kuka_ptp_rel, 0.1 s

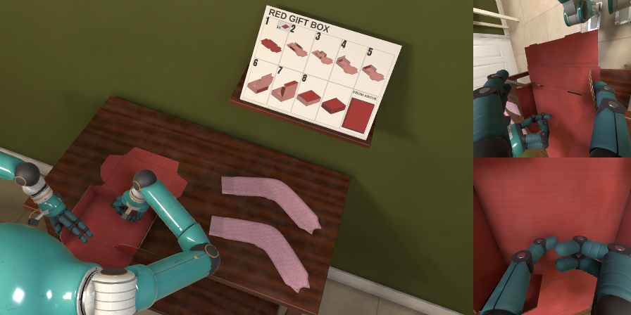R joints 70 42 -47 103 69 -88 -26, 472 -60 17, 0 27 -96, 0 96 27, 0, tips 0 0 145, 12 11 108, -12 12 108. L joints 80 69 -71 137 87 -46 -22, 306 39 84, -13 -61 -78, 16 76 -62, 126, tips 0 76 145, 12 -74 147, -12 -74 146. Torso joints 417. Base. Camera -387 -546 1455, 66 12 -74, 32 -94 13

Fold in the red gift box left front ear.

R: GRIP(6.4)
L: PTP_REL {A1 0.81, A2 -1.28, A3 -0.02, A4 -0.73, A5 0.34, A6 -0.81, A7 -0.19}
